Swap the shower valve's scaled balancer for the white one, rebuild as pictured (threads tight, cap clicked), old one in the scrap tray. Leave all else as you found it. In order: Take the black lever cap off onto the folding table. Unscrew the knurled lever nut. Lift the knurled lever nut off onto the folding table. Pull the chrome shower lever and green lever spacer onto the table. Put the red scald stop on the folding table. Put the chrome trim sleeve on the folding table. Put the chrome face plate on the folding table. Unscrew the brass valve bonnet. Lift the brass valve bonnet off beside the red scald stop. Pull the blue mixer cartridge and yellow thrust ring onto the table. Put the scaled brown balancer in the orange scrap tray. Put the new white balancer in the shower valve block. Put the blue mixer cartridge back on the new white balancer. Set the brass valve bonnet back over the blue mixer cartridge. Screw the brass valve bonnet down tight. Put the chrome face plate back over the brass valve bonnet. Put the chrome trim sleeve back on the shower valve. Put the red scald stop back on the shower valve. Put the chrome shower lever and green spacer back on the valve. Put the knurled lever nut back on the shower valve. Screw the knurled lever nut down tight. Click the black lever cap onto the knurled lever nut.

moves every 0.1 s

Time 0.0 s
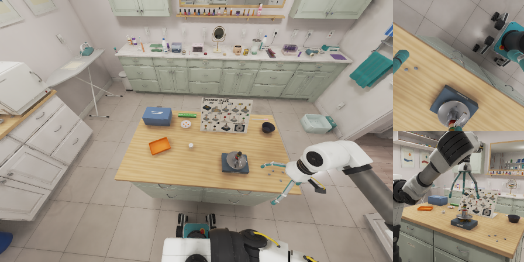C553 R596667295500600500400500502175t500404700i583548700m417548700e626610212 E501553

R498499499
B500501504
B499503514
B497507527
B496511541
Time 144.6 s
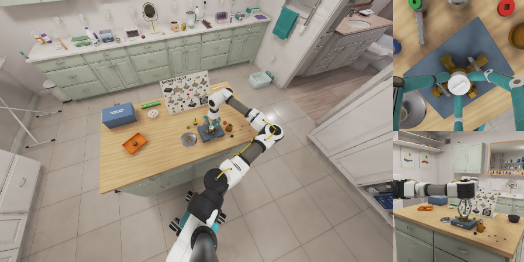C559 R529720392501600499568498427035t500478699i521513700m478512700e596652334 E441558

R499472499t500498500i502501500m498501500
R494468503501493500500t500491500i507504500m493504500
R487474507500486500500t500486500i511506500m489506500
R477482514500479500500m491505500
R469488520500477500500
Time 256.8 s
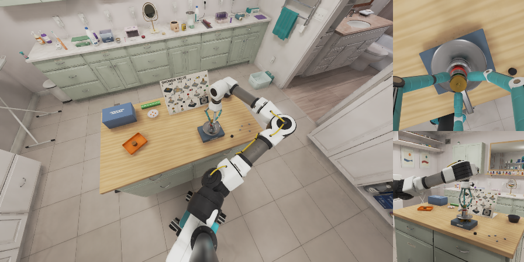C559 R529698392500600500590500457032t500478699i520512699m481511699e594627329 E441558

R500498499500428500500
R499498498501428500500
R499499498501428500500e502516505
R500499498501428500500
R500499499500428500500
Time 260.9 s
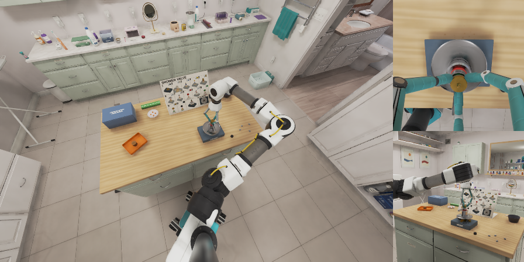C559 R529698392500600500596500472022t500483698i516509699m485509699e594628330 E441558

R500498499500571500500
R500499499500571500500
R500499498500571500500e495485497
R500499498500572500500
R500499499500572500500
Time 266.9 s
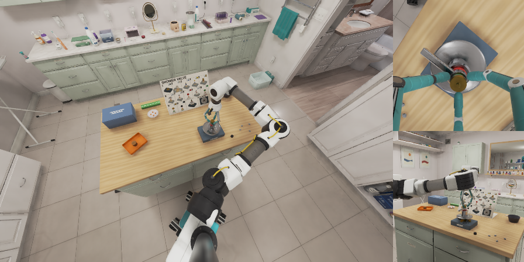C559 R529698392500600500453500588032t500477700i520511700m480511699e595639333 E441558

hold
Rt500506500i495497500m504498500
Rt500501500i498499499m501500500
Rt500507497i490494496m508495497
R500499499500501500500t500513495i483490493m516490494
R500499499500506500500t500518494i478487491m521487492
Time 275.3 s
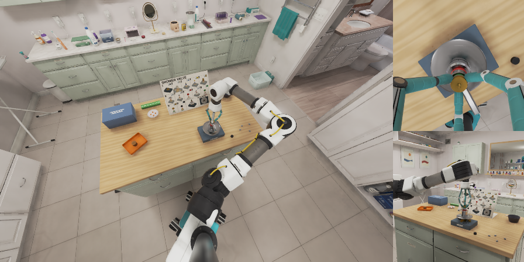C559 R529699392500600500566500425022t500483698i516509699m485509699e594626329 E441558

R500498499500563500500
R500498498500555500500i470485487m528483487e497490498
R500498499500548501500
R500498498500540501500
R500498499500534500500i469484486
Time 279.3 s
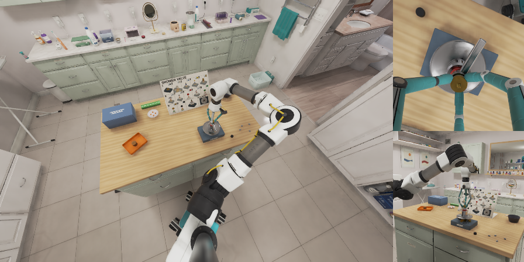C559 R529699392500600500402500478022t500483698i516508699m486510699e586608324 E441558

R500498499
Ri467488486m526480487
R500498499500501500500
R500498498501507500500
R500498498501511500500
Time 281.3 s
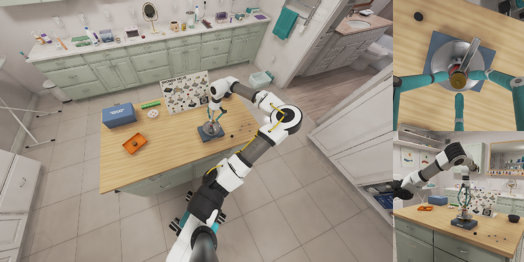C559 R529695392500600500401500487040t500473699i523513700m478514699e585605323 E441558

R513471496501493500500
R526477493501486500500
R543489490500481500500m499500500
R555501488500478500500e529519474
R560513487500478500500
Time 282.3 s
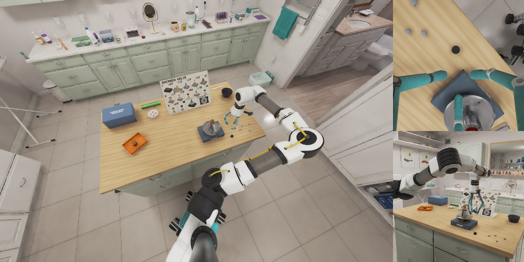C559 R565704385499600500421500438043t500472699i524514700m476514699e602616304 E441558

R529558494500478499500
R522560495500478499500
R514557496500478499500
R508550497501479499500
R504539498501486500500e504522509
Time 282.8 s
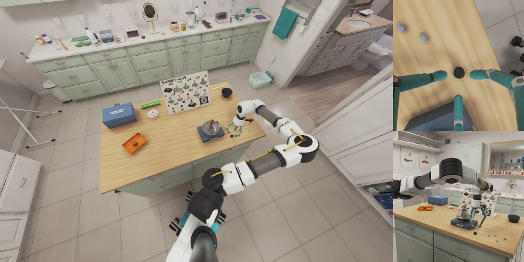C559 R573728383500600500444500417043t500472699i524514700m476514699e607627304 E441558

R501528498e503517508
R500516499500498500500e501512507
hold
hold
hold
R499499499i499499500
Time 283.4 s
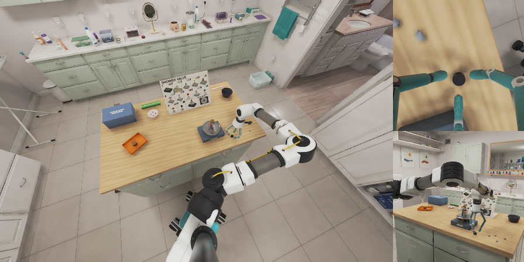C559 R574734383500600500447500415043t500472699i524514700m476514699e607631305 E441558

R499504499t500505500i495497500m504498500
R498509498
R498511499t500505500i495497500m504498500
R498510499t500505500i495497500m504498500
R499506499t500505500i495497500m504498500
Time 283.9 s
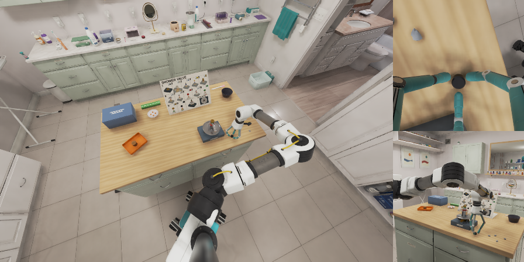C559 R573738383500600500447500415029t500480699i517510700m481511699e607631306 E441558

Rt500505500i495497500m504498500
Rt500505500i495497500m504497500
Rt500505500i495497500m504497500
Rt500501500i499500500m500499500
Rt500506497i492495496m508496497
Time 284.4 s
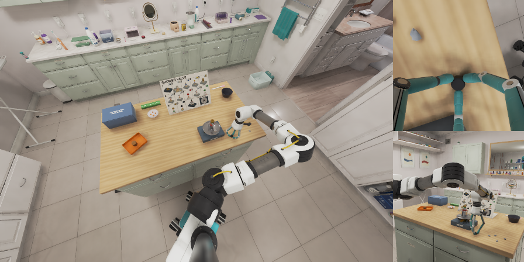C559 R573738383500600500447500415021t500483700i514508700m483510700e607632306 E441558

Rt500512495i484491493m515491494
Rt500517494i478487490m522488491
R499496499
R499491499500499500500t500515495i480488491
R498479499500493500500m520487491
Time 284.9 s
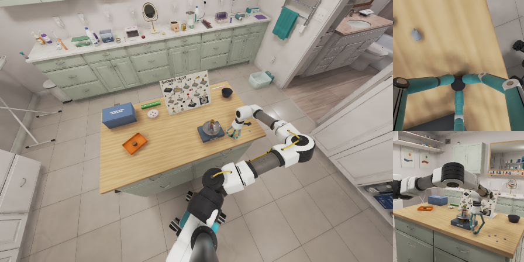C559 R573737383500600500448500415018t500485698i512507699m485510699e607631306 E441558

R497465500501486500500e500495496
R494450500500480499500e500492494
R490440501500478500500e498490496
R483436502500478500500e496488501
R476436503500478500500e493488507
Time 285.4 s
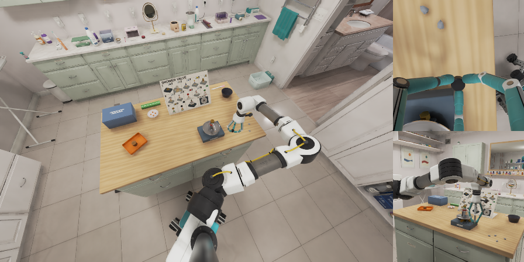C559 R570716384500600501473500404018t500485699i512507699m485509699e607627302 E441558

R469439505500478500500e491488514
R462443506500478500500e488490521
R454450508500478500500e486492529
R448456509500478500500e483494535
R443465510500478500500e480497541
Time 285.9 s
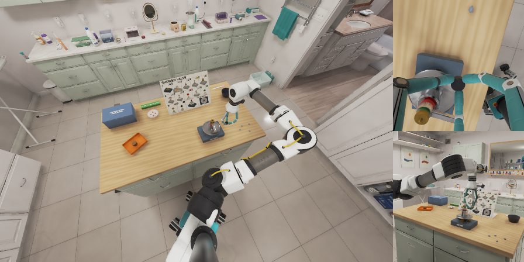C559 R553694387500600501505501400018t500485699i512507699m485509699e602622310 E441558

R439473511500478500500e477500544
R440484510500478500500e477505545
R446494509500479500500i479489491m519486492
R460504507500485500500
R474509504
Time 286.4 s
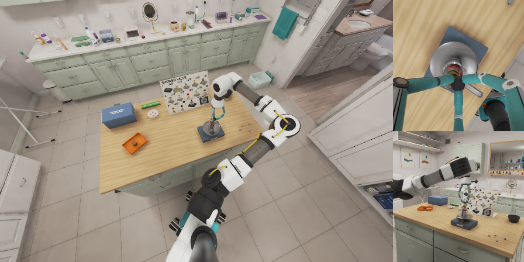C559 R531690391501600500533500405018t500485699i511507699m485509699e594623326 E441558

R487508501
hold
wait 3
R500499499
hold
hold
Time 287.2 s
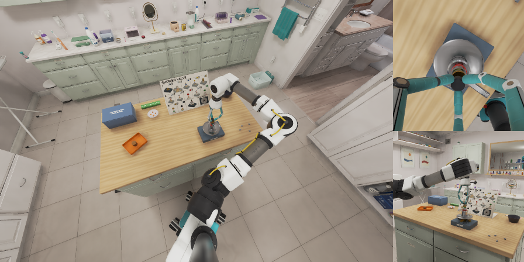C559 R529692392500600500533500406018t500485699i511507699m485509699e593624328 E441558

R501499499i481488491m521488491
hold
hold
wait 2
Rt500520493i474485488m526483488
R501500499t500521492i472485487m528482487
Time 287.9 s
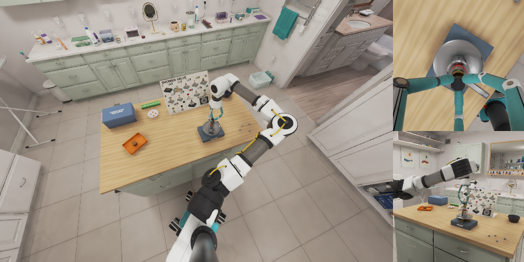C559 R529692392500600500533500406017t500485699i512507699m485509699e593624328 E441558

R501500499499500501500i472484487
R501501499m528482486
R500501498
R500502498
R500502498
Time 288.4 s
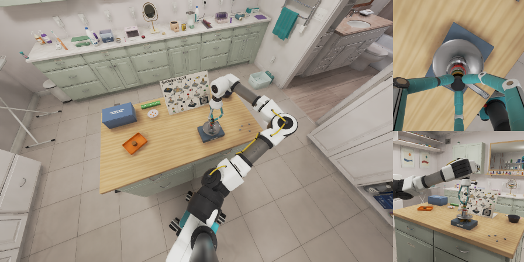C559 R530693392499600499533500406017t500486698i511507699m485509699e593624328 E441558

R500502499
R500502499
R499502499
hold
hold
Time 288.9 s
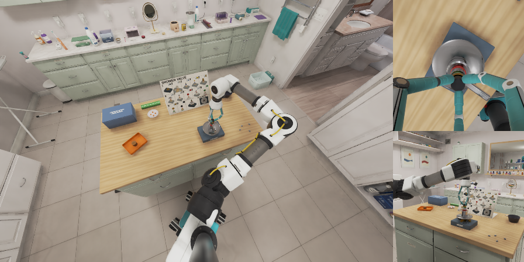C559 R530695392499600499533500406017t500486698i511506699m485509699e593625328 E441558

hold
R500499498
R500501498
R500502498
R500503499i472485487m528481487
R500504499
R500505499
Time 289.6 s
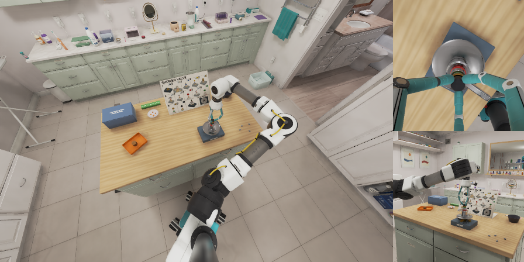C559 R530695392499600500533500406017t500485698i511507699m485509699e593625329 E441558

R500506499
R500506499
R500506499
hold
hold
R499501499500499499500t500516495i480489492m522486491
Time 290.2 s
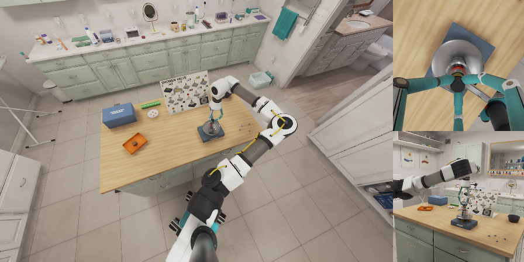C558 R530696393499600500533500406016t500486698i511506698m485508698e593625329 E441558

R499498499t500505499i493496498m508495498
R499497499t500499500i501500500m499500500
R499497498500499500500t500499500i501501500m499500500
R500494498500500500500t500499500i501501500m499501500
R500489498t500498500i501501500m499501500
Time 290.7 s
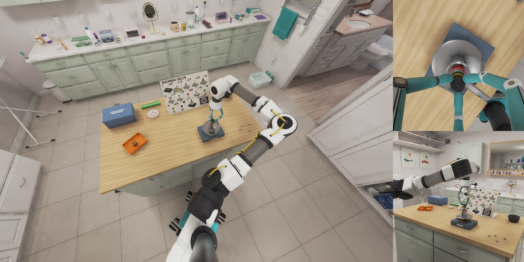C559 R530695392500600500534500406021t500483699i513508699m483510699e593625328 E441558

R500481498500501500500t500494500i506503500m495502500
R501472498500500500500t500487500i513507500m490506500
R506459497500496500500t500483500i516509500m486508500
R513449494500491500500t500482500i517510500m484509500e501494494
R523444491500487500500t500483500i516509500m484509500e504485483
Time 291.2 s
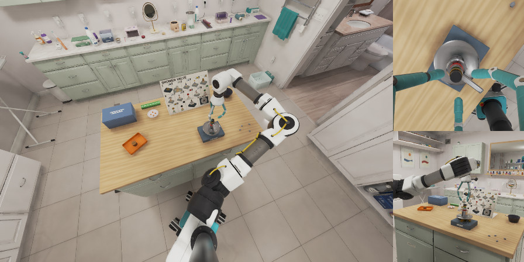C559 R532683391500600500537500407057t500464699i530517699m469518699e593622327 E441558

R532446489501485500500t500484500i515509500m485508500e505479475
R536452488501485500500m492505500
R535461487501486500500
R530474489500490500500t500499501
R523485492
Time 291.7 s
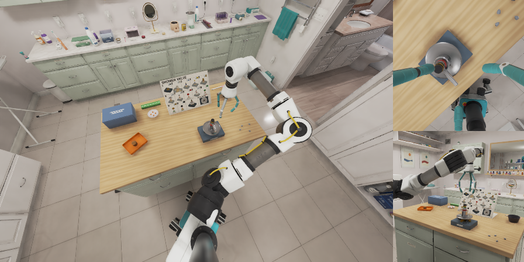C559 R545664387499600501555501417089t500449699i544526699m456526699e596615316 E441558

R514493495
hold
hold
R500499499
hold
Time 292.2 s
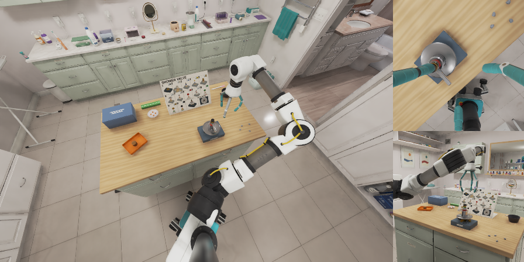C559 R549663386500600500557500417089t500449700i544526699m456526699e597615314 E441558

hold
hold
hold
hold
hold
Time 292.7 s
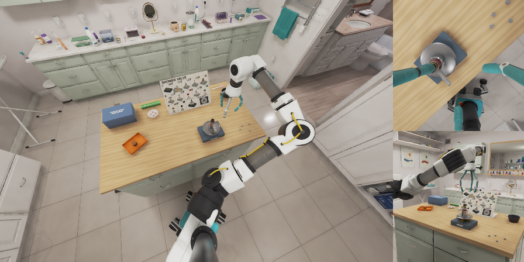C559 R549663386500600500556500417089t500449700i544526699m456526699e597615314 E441558

done
